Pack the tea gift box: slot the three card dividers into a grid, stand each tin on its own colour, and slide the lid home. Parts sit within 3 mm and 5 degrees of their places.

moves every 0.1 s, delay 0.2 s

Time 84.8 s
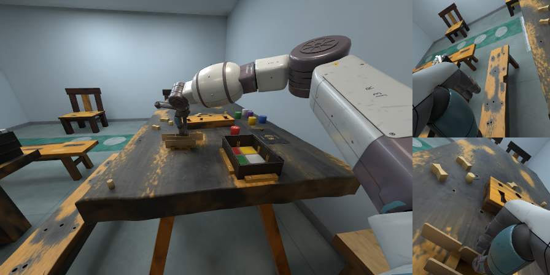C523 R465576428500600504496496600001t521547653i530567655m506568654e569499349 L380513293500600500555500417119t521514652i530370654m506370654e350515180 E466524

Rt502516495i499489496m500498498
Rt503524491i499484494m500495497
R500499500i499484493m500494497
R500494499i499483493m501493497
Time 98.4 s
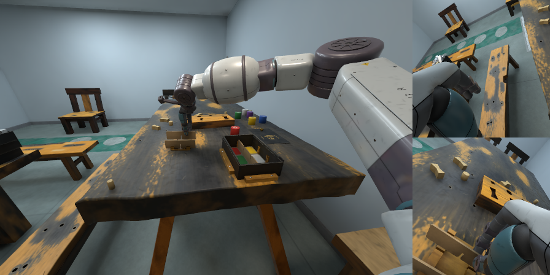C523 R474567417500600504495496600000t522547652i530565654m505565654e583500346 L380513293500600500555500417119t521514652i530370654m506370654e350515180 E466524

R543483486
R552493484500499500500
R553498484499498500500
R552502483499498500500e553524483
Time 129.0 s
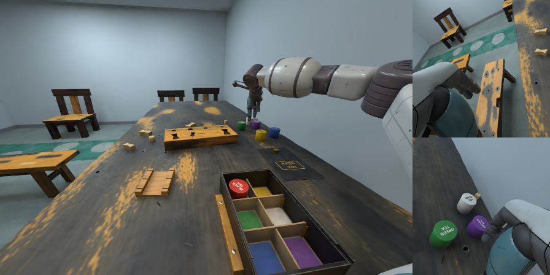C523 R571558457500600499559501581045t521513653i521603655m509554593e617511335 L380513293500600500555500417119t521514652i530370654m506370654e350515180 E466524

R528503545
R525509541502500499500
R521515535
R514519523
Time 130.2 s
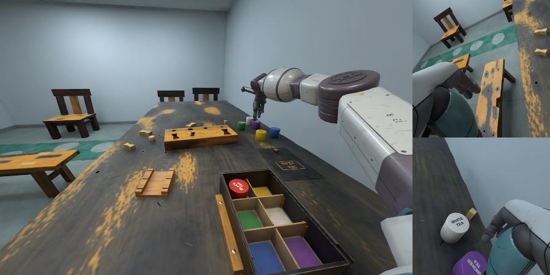C523 R588567484500600500558500581045t521513653i521603655m509554593e596517348 L380513293500600500555500417119t521514652i530370654m506370654e350515180 E466524

R497504497
R498505498
R498506498
R499506499
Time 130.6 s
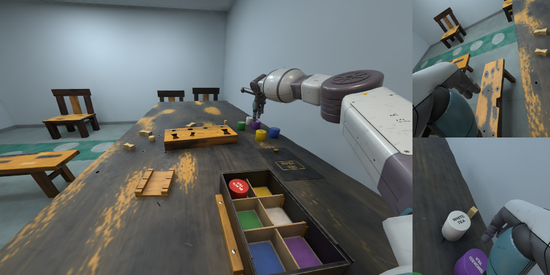C523 R587568483500600500559500581045t521513653i521603655m509554593e597517348 L380513293500600500555500417119t521514652i530370654m506370654e350515180 E466524

R499506500
R500506500
R500506500
R500506500
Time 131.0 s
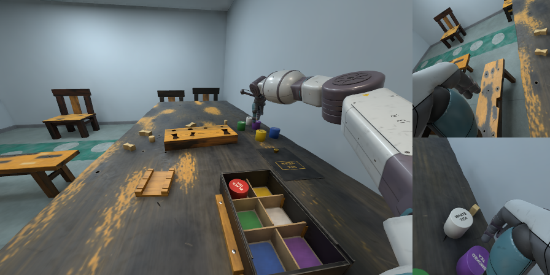C523 R587570482500600500559500581045t521513653i521603655m509554593e598518348 L380513293500600500555500417119t521514652i530370654m506370654e350515180 E466524

R500505500
R500503500
hold
hold
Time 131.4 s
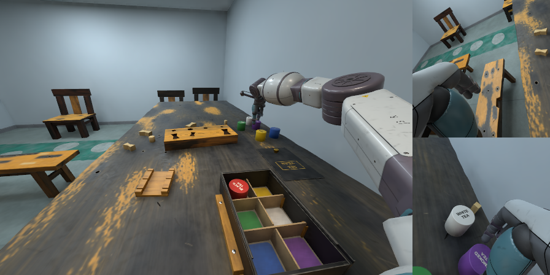C523 R587573482500600500559500581045t521513653i521603655m509554593e599518348 L380513293500600500555500417119t521514652i530370654m506370654e350515180 E466524

Rt500503500i500501500
Rt500506500i500498500
Rt500509500i500494500
Rt500511500i500491500
Rt500510500i501489500
Rt500502500i500494500
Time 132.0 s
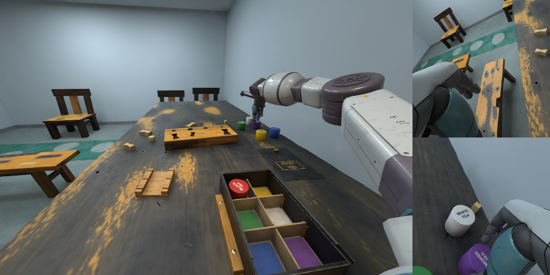C523 R587573482500600500559500581036t521520653i521599655m509554593e599518348 L380513293500600500555500417119t521514652i530370654m506370654e350515180 E466524

Ri500496499
Rt501504499i501493499m500500497
Rt501510498i501490498m500499496
R500496499m500499496
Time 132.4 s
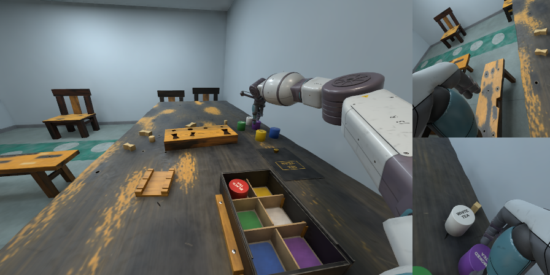C523 R587573482500600500559500581031t521522654i521594655m509554593e599518348 L380513293500600500555500417119t521514652i530370654m506370654e350515180 E466524

R500491499t500512498i501489498m500500496
R500482499i501489499m500500496
R499475499t501511499m500500496
R496466496m500500496
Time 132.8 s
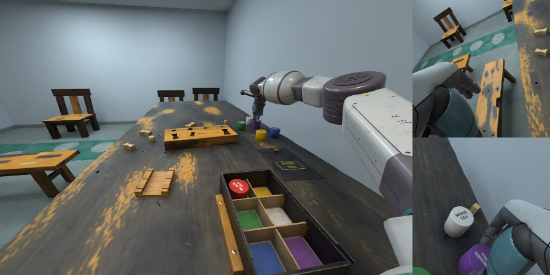C523 R587571482500600500559500581030t521523653i522593654m509553587e599518347 L380513293500600500555500417119t521514652i530370654m506370654e350515180 E466524

R493458490
R485459479m500500496
R478468467500499500500
R472482459e532492481
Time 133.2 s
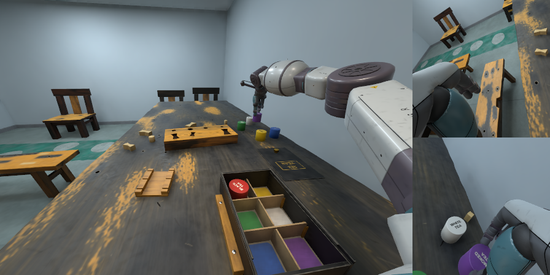C523 R585556479500600500559500581030t521523653i521593655m509554583e598513346 L380513293500600500555500417119t521514652i530370654m506370654e350515180 E466524

R469493455499499500500t501511498m500502499e532499482
R467500454499498500500e528500484
R466502454
R467501453499498501500
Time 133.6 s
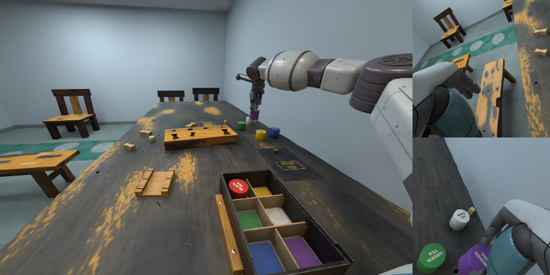C523 R573549462501600501557499582030t521524653i521593655m509555580e610508339 L380513293500600500555500417119t521514652i530370654m506370654e350515180 E466524

R467500452498497501500
R467500453498497501500
R467501453498497501500
R467502453498497500500
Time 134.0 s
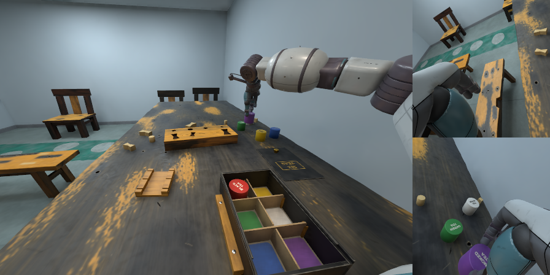C523 R559549443500600502554498584030t521524653i521594655m509555579e620508332 L380513293500600500555500417119t521514652i530370654m506370654e350515180 E466524

R467501453498497500500
R467501453499496501500e505502497
R467500453499496501500
R467501453498496500500
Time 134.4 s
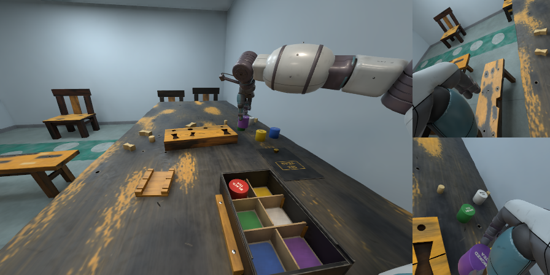C523 R546549424500600501551499586030t521524653i521594655m509555579e623508329 L380513293500600500555500417119t521514652i530370654m506370654e350515180 E466524

R466501453498497500500
R466501453499497501500
R466500453499497501500
R467500453498497500500e489487502
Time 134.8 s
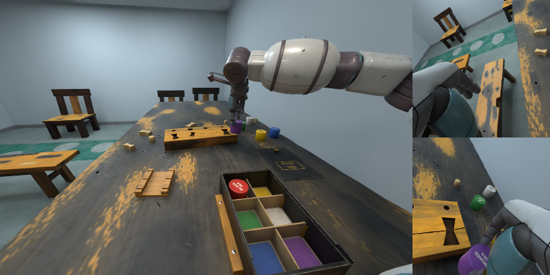C523 R532550404500600501546499589030t521524653i521594655m509555579e624507328 L380513293500600500555500417119t521514652i530370654m506370654e350515180 E466524

R467500453498497500500e487486503
R467501453e484485504
R466500453499498500500
R466501453
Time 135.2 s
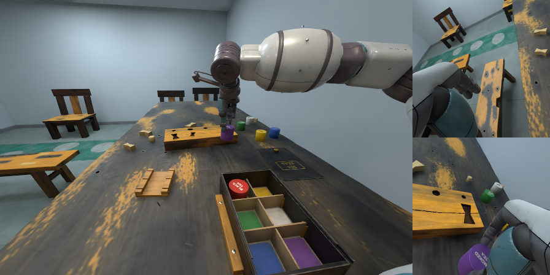C523 R519549385500600501543499590030t521524653i521594655m509555579e620501328 L380513293500600500555500417119t521514652i530370654m506370654e350515180 E466524

R466500453
R466500453499499501500
R467500453e469476502
R469501455e468477502
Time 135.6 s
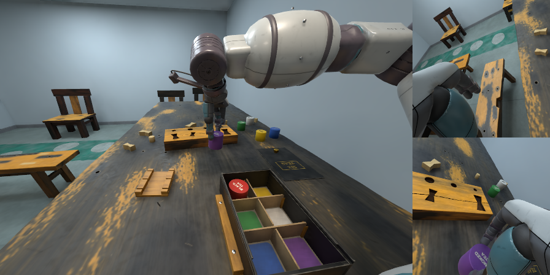C523 R506550366500600501541499591030t521524653i521594655m509555579e611492329 L380513293500600500555500417119t521514652i530370654m506370654e350515180 E466524

R471501459e467478501
R475500467e471481500
R482500475e478486499
R490500486e487493500
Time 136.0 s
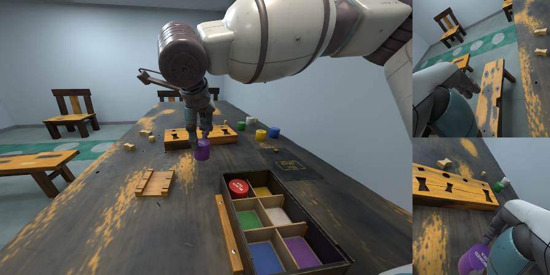C523 R493550348499600502541499591030t521524653i521594655m509555579e598482330 L380513293500600500555500417119t521514652i530370654m506370654e350515180 E466524

R496501494
hold
R500500501499500500500
hold
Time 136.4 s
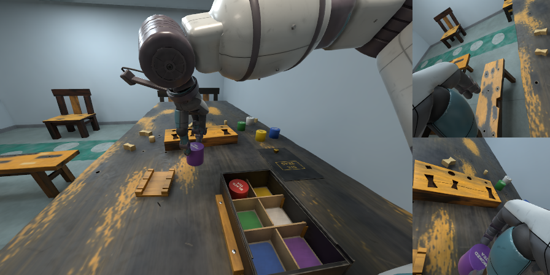C523 R490550343499600501541499591030t521524653i521594655m509555579e592478330 L380513293500600500555500417119t521514652i530370654m506370654e350515180 E466524

R500500500
B495500498
B485501493
B472502487
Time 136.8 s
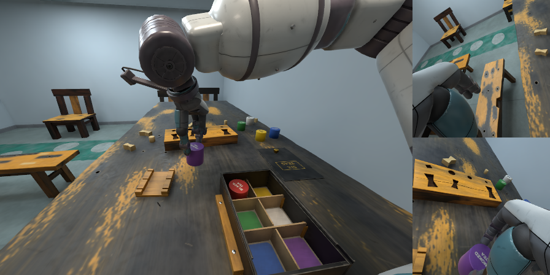C523 R490550343499600500541500591030t521524653i521594655m509555579e592478330 L380513293500600500555500417119t521514652i530370654m506370654e350515180 E466524

B459503481
B447505476
B439506472
B435507470
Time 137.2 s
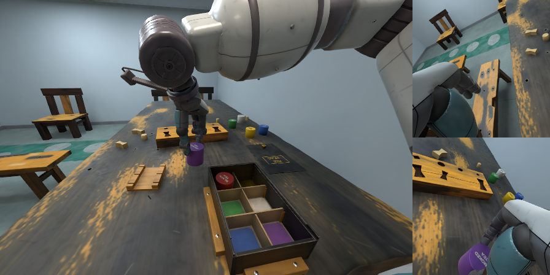C524 R490550343500600500541500591030t521524653i521594655m509555579e590478332 L380513293500600499555499417119t521514652i530370654m506370654e350515180 E466524

B435507469
B437506470
B442505472
B449505476
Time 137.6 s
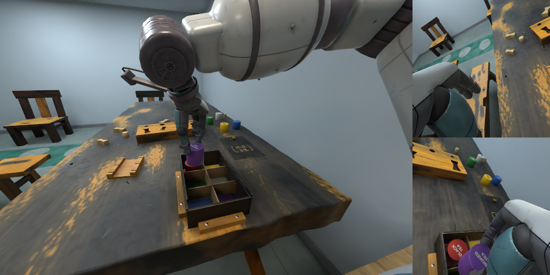C523 R490550343499600500541500591030t521524653i521594655m509555579e591478330 L380513293500600500555500417119t521514652i530370654m506370654e350515181 E466524

B459504481
B471503487
B485501493
hold
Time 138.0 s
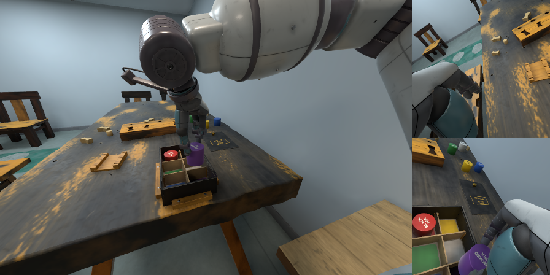C523 R490550343499600501541500591030t521524653i521594655m509555579e590478332 L380513293499600500555500417119t521514652i530370654m506370654e349515182 E466524

hold
hold
hold
hold
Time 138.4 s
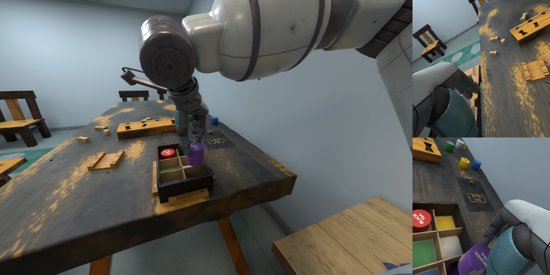C523 R490550343499600500541500591030t521524653i521594655m509555579e592478329 L380513293500600500555500417119t521514652i530370654m506370654e351515180 E466524

hold
hold
hold
hold
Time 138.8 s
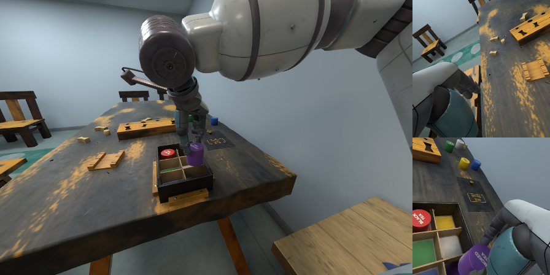C523 R490550343499600500541500591030t521524653i521594655m509555579e591478330 L380513293500600500555500417119t521514652i530370654m506370654e350515181 E466524

hold
R501507499
R501516499
R501526500
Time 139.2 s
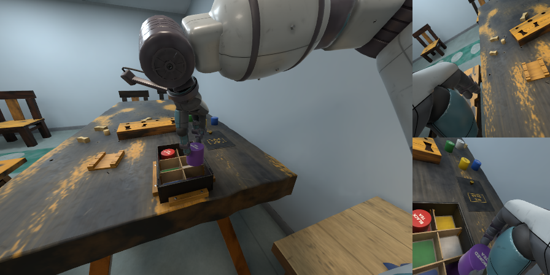C523 R490550343499600500541500591030t521524653i521594655m509555579e592478330 L380513293500600500555500417119t521514652i530370654m506370654e350515180 E466524

R500531501
R500529500e494510510
R500522500e495509508
R500511500
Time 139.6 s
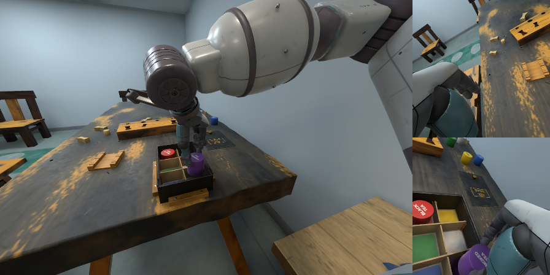C523 R490561343500600500541500591030t521524653i521594655m509555579e590480332 L380513293500600500555500417119t521514652i530370654m506370654e350515180 E466524

hold
R500499499
hold
hold
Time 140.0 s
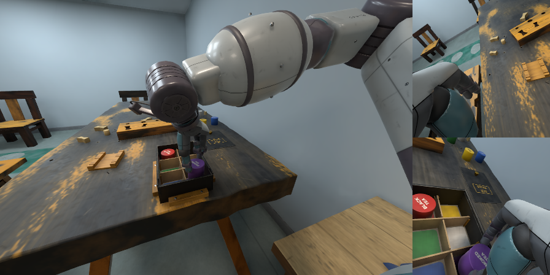C523 R490565343499600500541500591030t521524653i521594655m509555579e589482334 L380513293500600500555500417119t521514652i530370654m506370654e350515180 E466524

R500502500
R501505500
R501506500
R500506500
